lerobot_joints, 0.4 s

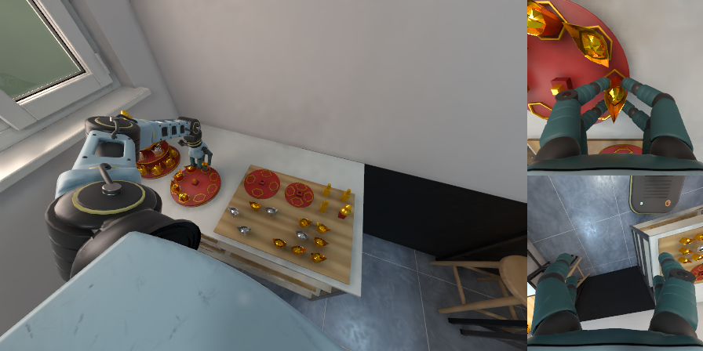R joints 137 102 -112 134 -80 113 126, 300 -368 1121, 0 0 -100, 0 100 0, 112, tips 19 -66 131, 19 66 131, -19 66 131, -19 -66 131. L joints 58 73 -90 56 -79 59 -5, 399 608 820, 0 0 -100, 97 26 0, 14, tips 19 16 131, 19 -14 131, -19 -16 131, -19 15 130. Torso joints 761. Base. Head 36 52. Camera 113 45 1454, 50 36 -79, 59 -81 0
{"right_j1.pos": 136.6, "right_j2.pos": 102.4, "right_j3.pos": -112.4, "right_j4.pos": 134.3, "right_j5.pos": -79.8, "right_j6.pos": 112.6, "right_j7.pos": 125.9, "right_grip.pos": 100, "right_thumb_x.pos": 18.6, "right_thumb_y.pos": -65.9, "right_thumb_z.pos": 131.1, "right_index_x.pos": 18.6, "right_index_y.pos": 65.8, "right_index_z.pos": 131.2, "right_middle_x.pos": -18.6, "right_middle_y.pos": 65.8, "right_middle_z.pos": 131.2, "right_ring_x.pos": -18.6, "right_ring_y.pos": -65.8, "right_ring_z.pos": 131.2, "left_j1.pos": 57.8, "left_j2.pos": 73.0, "left_j3.pos": -90.5, "left_j4.pos": 55.8, "left_j5.pos": -79.4, "left_j6.pos": 58.9, "left_j7.pos": -4.9, "left_grip.pos": 13, "left_thumb_x.pos": 18.6, "left_thumb_y.pos": 16.3, "left_thumb_z.pos": 130.8, "left_index_x.pos": 18.6, "left_index_y.pos": -14.4, "left_index_z.pos": 130.8, "left_middle_x.pos": -18.6, "left_middle_y.pos": -15.5, "left_middle_z.pos": 130.9, "left_ring_x.pos": -18.6, "left_ring_y.pos": 15.0, "left_ring_z.pos": 130.4, "t1.pos": 761.4, "forward.pos": 0.0, "left.pos": 0.0, "turn_left.pos": 0.0, "pan.pos": 35.9, "tilt.pos": 52.0}

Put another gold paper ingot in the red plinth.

{"right_j1.pos": 136.6, "right_j2.pos": 102.4, "right_j3.pos": -112.4, "right_j4.pos": 134.3, "right_j5.pos": -79.8, "right_j6.pos": 112.6, "right_j7.pos": 125.9, "right_grip.pos": 100, "right_thumb_x.pos": 18.6, "right_thumb_y.pos": -65.8, "right_thumb_z.pos": 131.2, "right_index_x.pos": 18.6, "right_index_y.pos": 65.7, "right_index_z.pos": 131.2, "right_middle_x.pos": -18.6, "right_middle_y.pos": 65.7, "right_middle_z.pos": 131.2, "right_ring_x.pos": -18.6, "right_ring_y.pos": -65.7, "right_ring_z.pos": 131.2, "left_j1.pos": 56.3, "left_j2.pos": 71.2, "left_j3.pos": -90.6, "left_j4.pos": 53.1, "left_j5.pos": -78.1, "left_j6.pos": 57.7, "left_j7.pos": -3.2, "left_grip.pos": 11, "left_thumb_x.pos": 18.6, "left_thumb_y.pos": 14.9, "left_thumb_z.pos": 129.8, "left_index_x.pos": 18.6, "left_index_y.pos": -12.6, "left_index_z.pos": 129.9, "left_middle_x.pos": -18.6, "left_middle_y.pos": -14.2, "left_middle_z.pos": 130.7, "left_ring_x.pos": -18.6, "left_ring_y.pos": 13.7, "left_ring_z.pos": 130.5, "t1.pos": 761.3, "forward.pos": 0.0, "left.pos": -0.1, "turn_left.pos": 0.0, "pan.pos": 35.8, "tilt.pos": 52.0}
